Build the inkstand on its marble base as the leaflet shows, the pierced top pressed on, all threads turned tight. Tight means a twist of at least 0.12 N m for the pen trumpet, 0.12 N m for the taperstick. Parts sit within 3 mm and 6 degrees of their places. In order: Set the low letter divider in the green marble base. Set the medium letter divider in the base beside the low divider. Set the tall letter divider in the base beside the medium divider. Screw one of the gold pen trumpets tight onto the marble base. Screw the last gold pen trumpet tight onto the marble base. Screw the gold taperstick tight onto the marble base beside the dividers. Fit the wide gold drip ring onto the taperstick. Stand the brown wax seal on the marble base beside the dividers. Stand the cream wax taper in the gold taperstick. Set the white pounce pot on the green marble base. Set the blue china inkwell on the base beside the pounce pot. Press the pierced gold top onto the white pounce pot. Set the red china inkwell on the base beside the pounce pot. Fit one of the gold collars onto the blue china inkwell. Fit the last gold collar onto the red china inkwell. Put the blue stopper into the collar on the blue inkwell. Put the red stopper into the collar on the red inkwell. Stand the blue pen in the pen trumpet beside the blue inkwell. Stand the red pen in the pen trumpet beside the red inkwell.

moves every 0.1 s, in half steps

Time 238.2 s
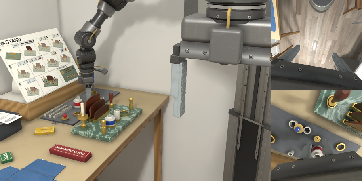C521 R439643598500600500522500403035e475523609 L525548337500600500589501455110e584466350

R498516498
R498534498
R501540496
R500532498
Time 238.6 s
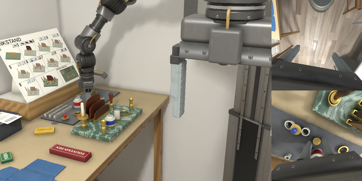C521 R439649598500600500522500403035e474527606 L525548336500600500589501455110e584466350

R500518500
R502508502
hold
R500500498500500500484
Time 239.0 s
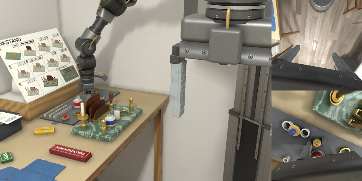C521 R439650598500600500522500403035e474529605 L525548337500600500589501455110e584466350

hold
hold
hold
R500498500
R502486500
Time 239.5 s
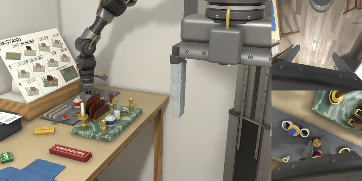C521 R439650598500600500522500403026e473529605 L525548337500600500589500455110e584466350

R502470498500498500490
R505444495500494500500
R510422490500490500500
R521406475500484498500
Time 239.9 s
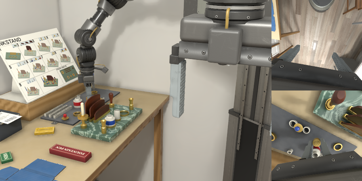C521 R440638596499600500527500404026e475521610 L525548337500600500589500455110e584466350

R532406459500478498500
R547420441500476500500
R557438427500476500500
R565460416498474498500
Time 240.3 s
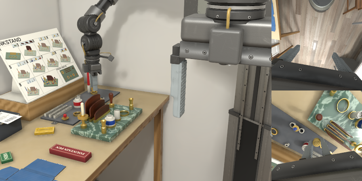C521 R448625586499600501540501408026e479511615 L525548337500600500589500455110e584466350

R568476410498474498500
R570490411500474498500
R573496409500476500500
R573504409500476500500
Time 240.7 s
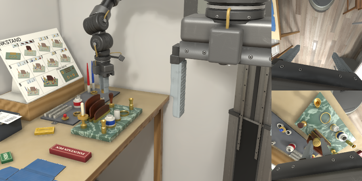C521 R463621567500600500557501418026e478513614 L525548337500600500589500455110e584466350

R572512411500476500500e468548462
R560534421500478500500e464556453
R548552435498482500500
R531556463498490498500
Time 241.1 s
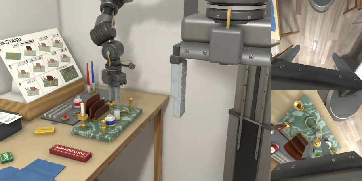C521 R475629552500600500568500426026e471523605 L525548336500600500589501455110e584466350

R515546484
R504526499500500500500
R502510500
hold
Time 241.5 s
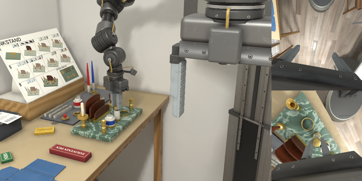C521 R476633552500600500568500427026e471528603 L525548337500600500589501455110e584466350

hold
hold
R500506500
R500510500500500502500
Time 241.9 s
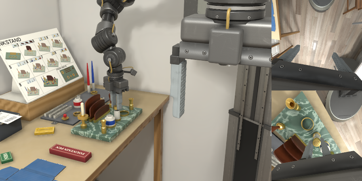C521 R476634551500600500568500427026e471528603 L525548336500600500589501455110e584466350

R500514500
R500512500
R500512500
R500510500
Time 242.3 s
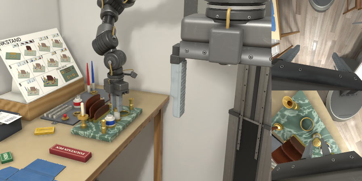C521 R476636552499600500568500427026e471530602 L525548337500600500589501455110e584466350

R500510500
R500510500
R500512500
R500514500
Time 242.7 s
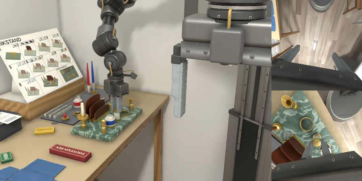C521 R476637551499600500568501427026e471530602 L525548336499600500589501455110e584466349

hold
R500512500
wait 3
R500506500
R500500500500500500510
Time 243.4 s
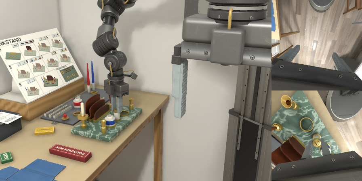C521 R476637551499600500568501427026e471530602 L525548336499600500589501455110e584466349

R500500500500500498509
hold
R500500500500500500500
hold
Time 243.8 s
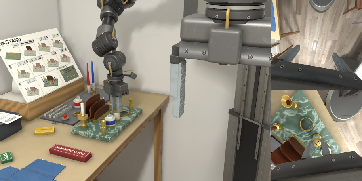C521 R476637551500600500568500427026e471530602 L525548337500600500589500455110e584466350

hold
hold
hold
R500496500
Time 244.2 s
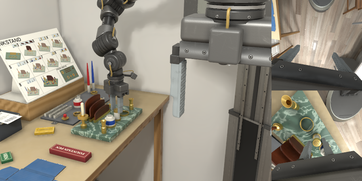C521 R476637551499600500568501427035e471530602 L525548337500600500589501455110e584466350

R500484500
R498466502500502500500
R490440510500508500500
R476420522500514500515
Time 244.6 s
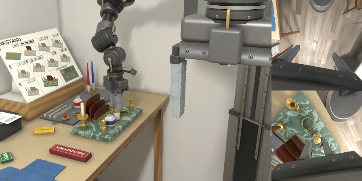C521 R475633552499600500568500426035e471527604 L525548336500600500589501455110e584466350

R454422543500522500500
R437440558500526500500
R422464574500530498500
R418486577500530498500
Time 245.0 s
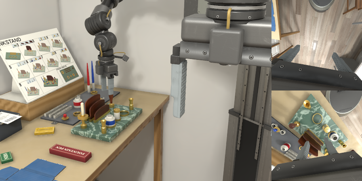C521 R464619562499600500554500416050e475514612 L525548336500600500589501455110e584466350

R415504579500530500500
R413514580500532500500
R415520579500532500500
R417522579500530500500
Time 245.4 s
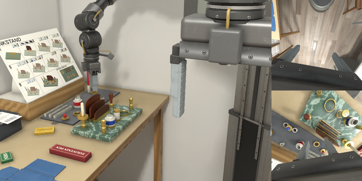C521 R447621578500600500534500406050e477512614 L525548337500600500589501455110e584466350

R418524577500530502500
R418528577502530502500
R425538570502526500500
R435546560502520500500e470540462
